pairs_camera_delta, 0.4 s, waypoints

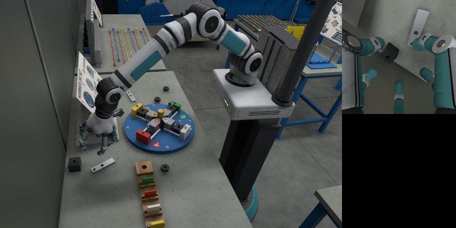R -296 113 954, -36 76 54, -3 58 -82, 79, tips 0 -49 146, 45 -15 146, 28 38 146, -28 38 146, -44 -15 147. Base. Camera 835, 8 -78 -62

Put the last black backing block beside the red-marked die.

position x=-94 y=+55 z=+0 rotation rx=+0.2 ry=-4.1 rz=-0.8 grip=+3 thumb thumb_x=+0 thumb_y=+0 thumb_z=+1 index index_x=+3 index_y=-1 index_z=+0 middle middle_x=+1 middle_y=+2 middle_z=+0 ring ring_x=-1 ring_y=+1 ring_z=+0 little little_x=-2 little_y=-1 little_z=+0 | base forward=+0 left=+0 turn_left=+0.0
